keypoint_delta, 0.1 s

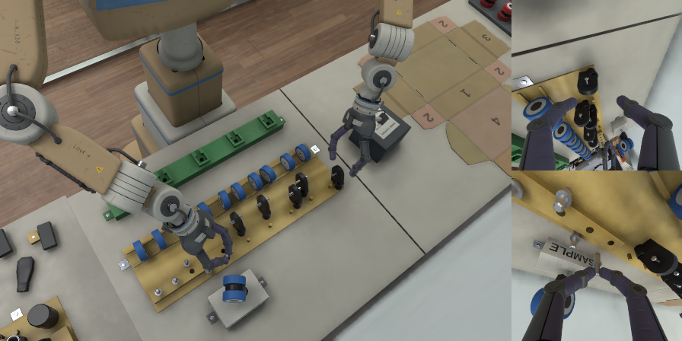R 11 875 243, 54 82 -20, 34 0 94, 3, tips 0 -10 146, 0 10 146. L 301 848 481, -14 86 -50, 46 -39 -80, 60, tips 0 39 146, 0 -38 147. Base. Camera 942, 8 88 47, 100 -9 0

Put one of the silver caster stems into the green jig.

R504459517502500505499499496t500510495i500485493 L500500500498501504502498497t500500501i500500500 B500500500
